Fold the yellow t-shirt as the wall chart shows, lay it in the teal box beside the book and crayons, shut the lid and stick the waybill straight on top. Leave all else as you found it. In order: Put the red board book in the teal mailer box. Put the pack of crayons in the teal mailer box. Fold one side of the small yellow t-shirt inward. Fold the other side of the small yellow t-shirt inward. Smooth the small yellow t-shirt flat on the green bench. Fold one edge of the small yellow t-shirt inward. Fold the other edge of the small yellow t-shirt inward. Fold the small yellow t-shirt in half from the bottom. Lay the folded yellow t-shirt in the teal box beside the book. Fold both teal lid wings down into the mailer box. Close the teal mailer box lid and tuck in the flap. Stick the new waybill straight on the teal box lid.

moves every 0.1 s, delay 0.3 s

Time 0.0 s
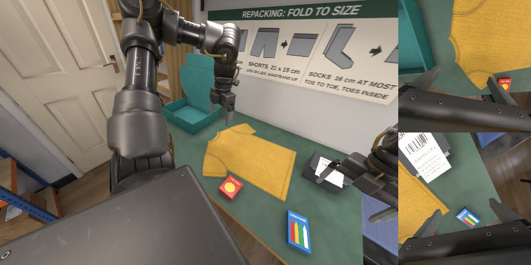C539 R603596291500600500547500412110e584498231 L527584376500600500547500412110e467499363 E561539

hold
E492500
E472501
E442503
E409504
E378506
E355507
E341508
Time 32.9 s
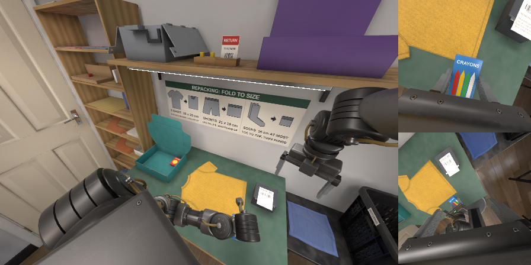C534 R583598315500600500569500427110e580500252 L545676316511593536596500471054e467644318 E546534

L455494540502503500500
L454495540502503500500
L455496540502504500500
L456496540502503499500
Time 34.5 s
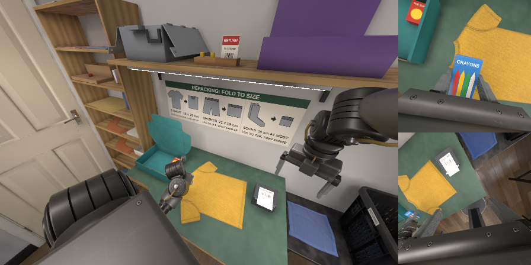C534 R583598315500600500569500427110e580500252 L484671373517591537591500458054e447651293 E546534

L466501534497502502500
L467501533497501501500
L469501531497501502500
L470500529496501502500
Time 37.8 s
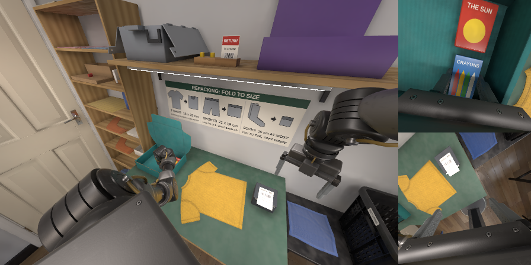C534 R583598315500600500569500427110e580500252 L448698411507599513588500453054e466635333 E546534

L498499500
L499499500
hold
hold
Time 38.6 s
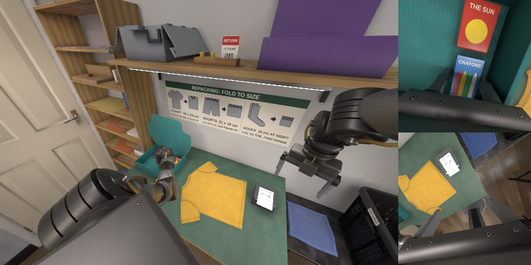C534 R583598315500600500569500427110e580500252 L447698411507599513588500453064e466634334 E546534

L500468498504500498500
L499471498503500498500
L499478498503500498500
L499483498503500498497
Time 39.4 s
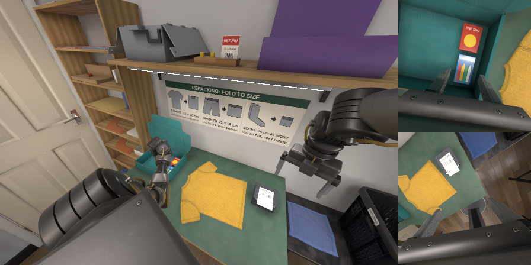C534 R583598315500600500569500427110e580500252 L447676410511597521588500453061e458638329 E546534

L517496470504503498500e498516469
L520496465505503497497e498517464
L524497461505503497500
L527497458504503497497
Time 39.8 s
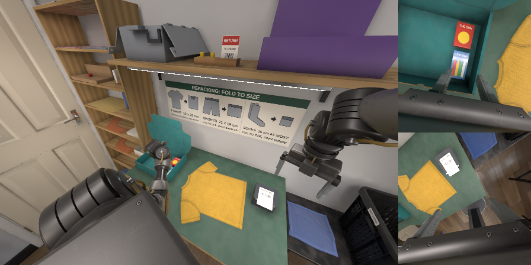C534 R583598315500600500569500427110e580500252 L451674402515595527587500451056e458643320 E546534

L529497456503504497500
L529497455503504497500
L530498456503505498500
L531499457503505498495
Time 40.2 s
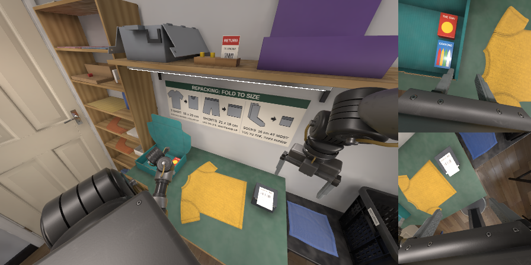C534 R583598315500600500569500427110e580500252 L460672386520593532585500447050e457649303 E546534

L530499460502504499500e498505459
L529499462501504499500e494503463
L528500466501504500500e491501467
L528500468500504499500
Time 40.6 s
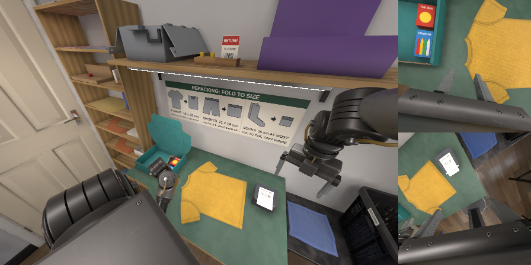C534 R583598315500600500569500427110e580500252 L470672371524591534582500443045e458652290 E546534

L528500469500504500500
L528500469500504500500
L529501469500505500500
L529501470500505499500
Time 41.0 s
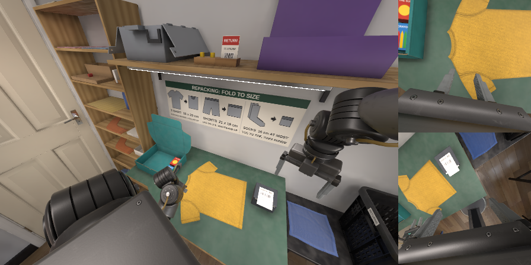C534 R583598315500600500569500427110e580500252 L481671358526591534579500439045e455653277 E546534

L529501469500504499500
L530501469500504500500
L530501470500505500500
L531501471500505500500
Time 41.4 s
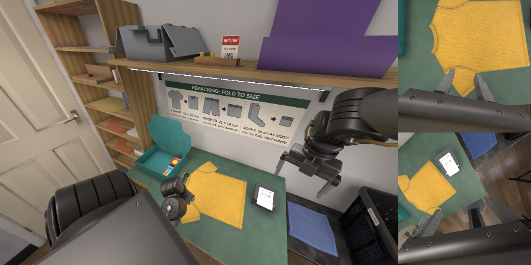C534 R583598315500600500569500427110e580500252 L493672345528591532575500434045e449651265 E546534

L532501471500505499500
L533502471500505499500
L534502471500505499500
L534503471500505500500
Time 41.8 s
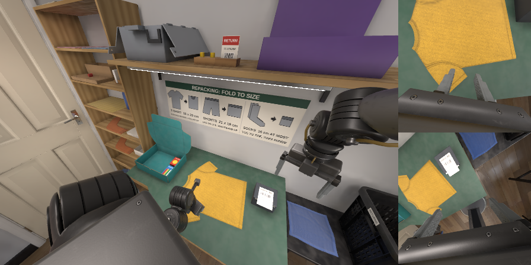C534 R583598315500600500569500427110e580500252 L503673335529591531572501430045e441650264 E546534

L534503472500505499500
L535504472499506499500
L536504473499506499500
L534504475499505500500
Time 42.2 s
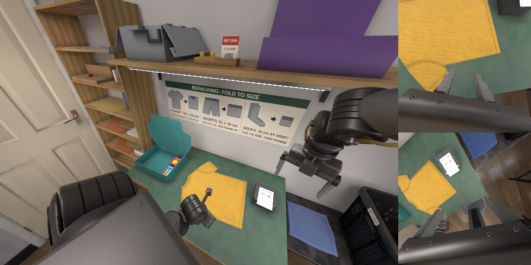C534 R583598315500600500569500427110e580500252 L517674322531591529567501426045e433649275 E546534

L523503484
L511502493500502500500
L502501499500501500500
hold
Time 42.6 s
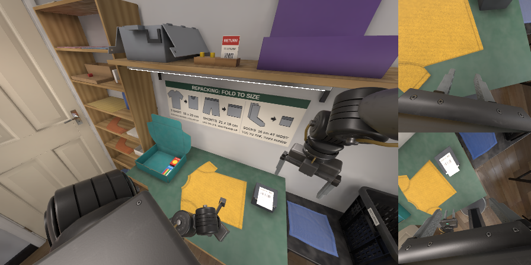C534 R582598315500600500569500427110e580500252 L529675313533591526562500422045e439650285 E546534

hold
R500500500
R499503500500501501500
R496507501501503502500
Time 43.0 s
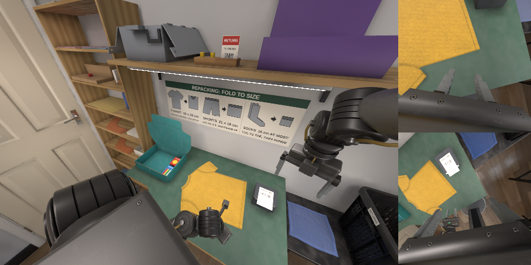C534 R583598315500600500569500427110e580500252 L530675312533591526561500421045e440650285 E546534

R492512501501506504500
R488516502501508505500
R485521503501511507500
R481525503502514508500
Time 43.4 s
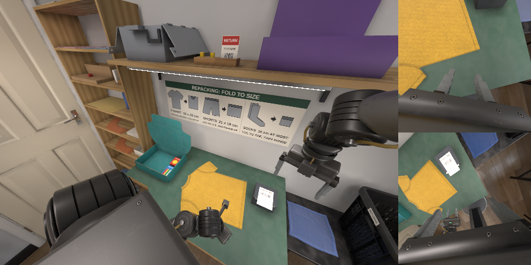C534 R581600315498600501566502425110e582501253 L529675312533591526561500421045e440650285 E546534

R477528503502517511500
R473531503501520513500
R470532503501523515500
R466532503500526516500
